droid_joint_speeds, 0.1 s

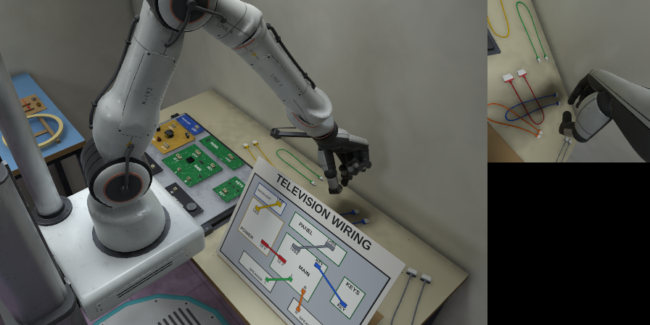R joints 14 21 123 -60 8 12, 581 -182 137, -8 -49 -87, 93 26 -24, 9, tips 24 44 155, 25 87 157, 9 61 105, -14 57 94, -30 55 85. Torso joints 585. Base. Camera -142 -636 967, 47 57 -67, 77 -64 0

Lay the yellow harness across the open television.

[-0.09, 0.19, 0.03, -1.07, -0.62, 1.24, 1.00, 0.010, 0.074, -0.030, 0.020, -0.060, -0.030, 0.003, -0.001, -0.030, 0.001, -0.003, -0.028, -0.004, 0.010, -0.030, 0.000, 0.000, 0.000, 0.00]
